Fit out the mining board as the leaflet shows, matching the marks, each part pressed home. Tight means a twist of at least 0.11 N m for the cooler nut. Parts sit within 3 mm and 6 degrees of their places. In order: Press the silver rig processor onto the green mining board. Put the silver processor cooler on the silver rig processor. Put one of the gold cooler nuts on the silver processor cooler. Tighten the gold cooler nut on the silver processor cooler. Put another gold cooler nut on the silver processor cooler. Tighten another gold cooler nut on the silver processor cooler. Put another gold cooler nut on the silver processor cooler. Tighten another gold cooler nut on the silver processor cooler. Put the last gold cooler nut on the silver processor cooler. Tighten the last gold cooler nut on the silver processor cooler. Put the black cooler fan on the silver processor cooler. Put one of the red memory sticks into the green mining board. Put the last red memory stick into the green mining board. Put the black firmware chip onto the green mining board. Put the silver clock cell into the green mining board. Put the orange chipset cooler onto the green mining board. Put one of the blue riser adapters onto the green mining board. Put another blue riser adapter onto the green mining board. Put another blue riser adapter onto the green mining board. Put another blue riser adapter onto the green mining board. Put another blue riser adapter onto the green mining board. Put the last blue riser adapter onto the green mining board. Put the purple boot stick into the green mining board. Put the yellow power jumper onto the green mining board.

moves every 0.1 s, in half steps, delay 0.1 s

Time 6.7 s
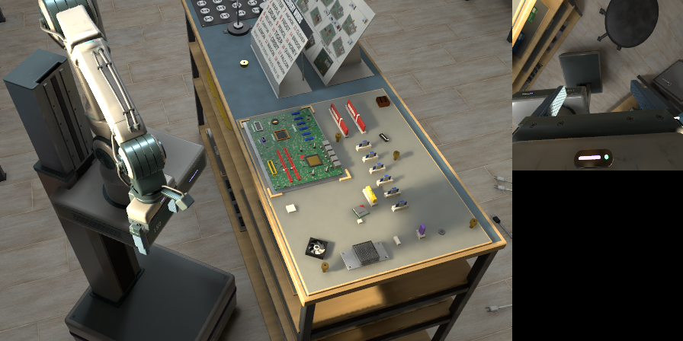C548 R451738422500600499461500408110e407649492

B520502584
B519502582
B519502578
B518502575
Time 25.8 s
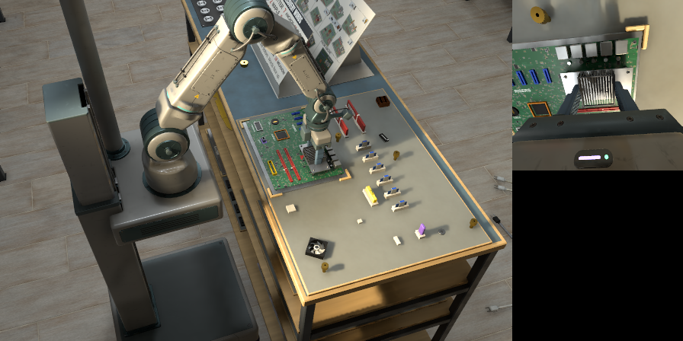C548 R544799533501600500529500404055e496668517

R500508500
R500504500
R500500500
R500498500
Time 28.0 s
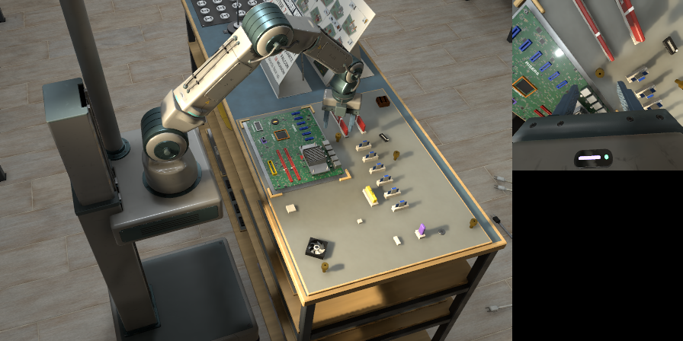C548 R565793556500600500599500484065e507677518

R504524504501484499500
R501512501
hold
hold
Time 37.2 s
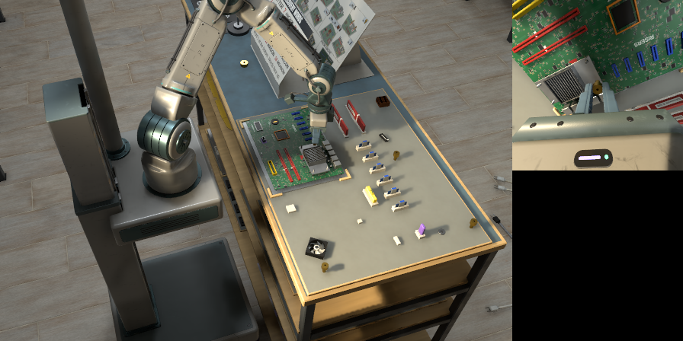C548 R546796547501600500506500600016e480680559

hold
hold
hold
R500500500500494500500
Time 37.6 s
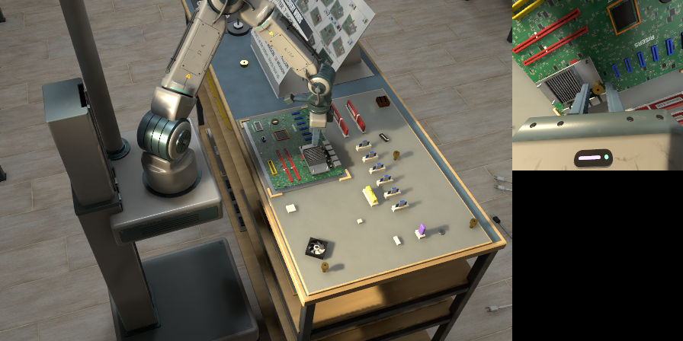C548 R546796547501600500506500600027e480679559

R500500500500460500500
R500498500500424500500
R501498499500396500500
R501500499500382500500
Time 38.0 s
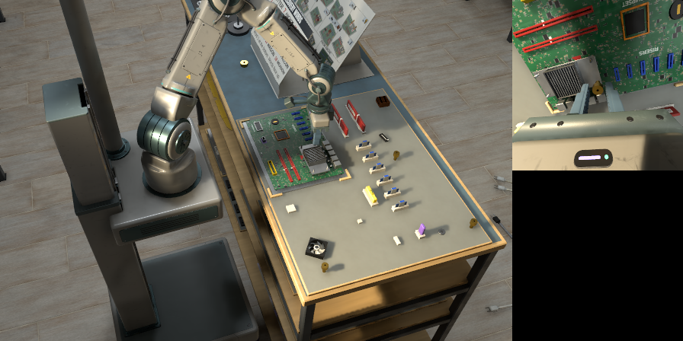C548 R546796547501600500480500598027e481678556

R500500500500376500500
R500500500500374500500
R500498500500374500500
R500498500500376500500
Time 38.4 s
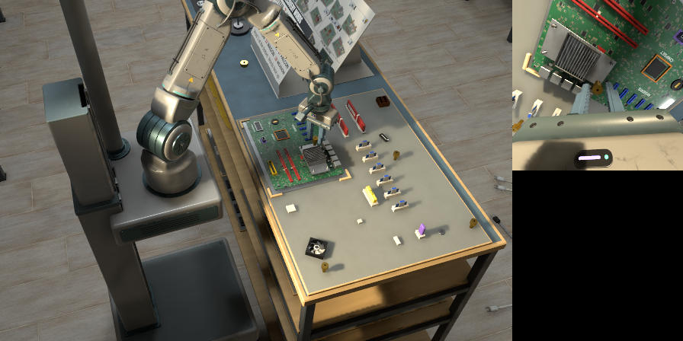C548 R546796547501600500413501549027e485673548

R500500500499376501500
R500500500500376503500
R500500500501374501500
R501500499501374501500
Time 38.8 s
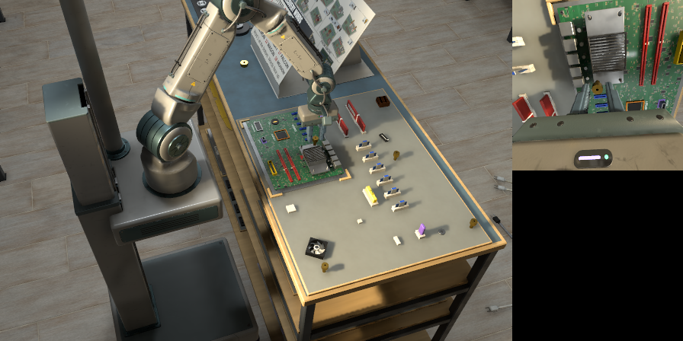C548 R546796547501600499407500463027e488671539

R500500500500376500500
R500500500500376500500
R499500499500376500500
R499498499500376500500
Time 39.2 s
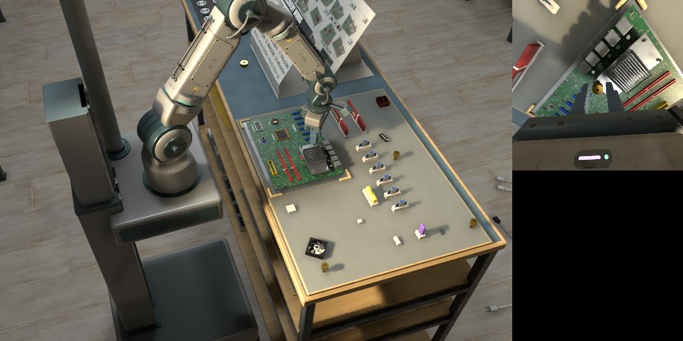C548 R546796547501600500481500402027e493669529

R500500500500376500500
R500500500501374501500
R500500500500374503500
R500500500500376500500
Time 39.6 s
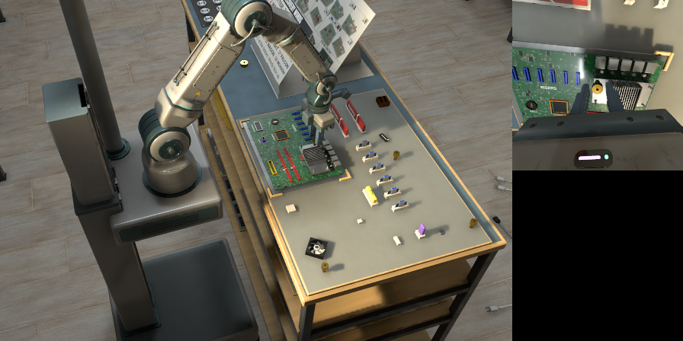C548 R546796547501600500565500424027e496669520

R500500500500376500500
R500500500500376500500
R500500500500376500500
R500500500500376500500e516506467
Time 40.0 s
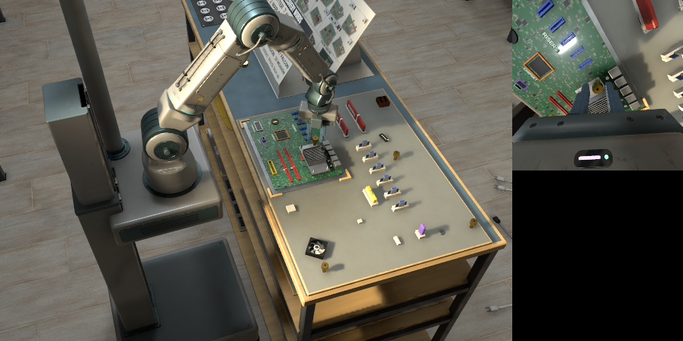C548 R546796547501600500600499502027e500670512

R500500500500374500500
R500500500500374500500
R500500500500376500500
R500500500500376500500
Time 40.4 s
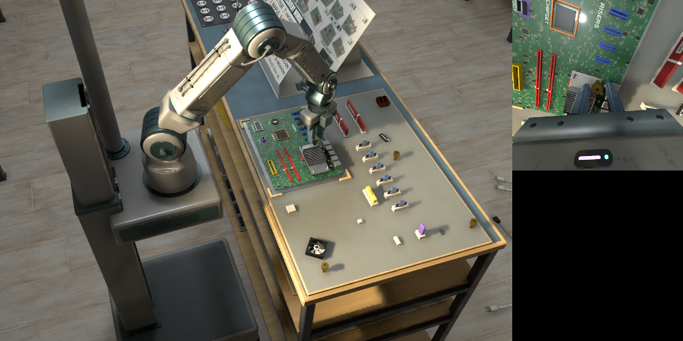C548 R546796547501600500570500572027e503671507

R500500500501376501500
R499500499500376500500
R500500500500376500500
R499500501500380500500
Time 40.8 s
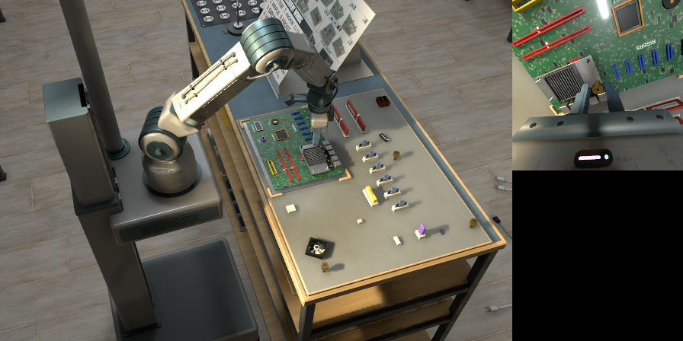C548 R546796547501600500489500599027e507675498

R500500500500410500500
R501500499500444500500
R500500500500474500500
hold
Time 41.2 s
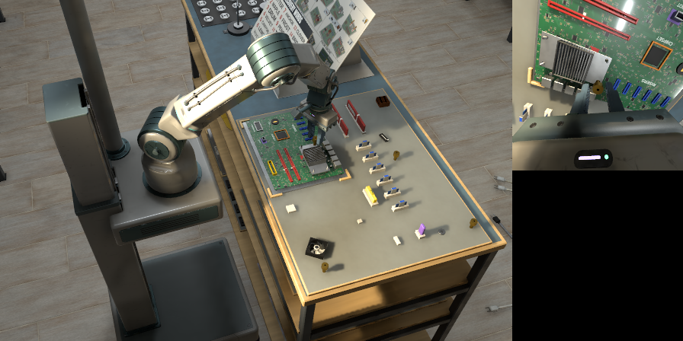C548 R546796547501600500429501570027e510679491

hold
hold
R499500501500500500473
hold
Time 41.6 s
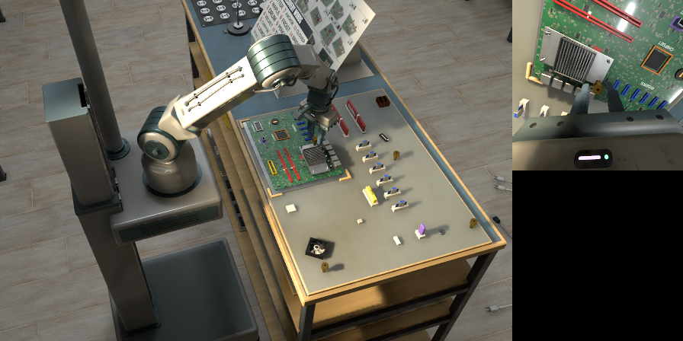C548 R546796547501600500428501569025e510679491

hold
hold
R500500500500522500500
R500500500501558501500
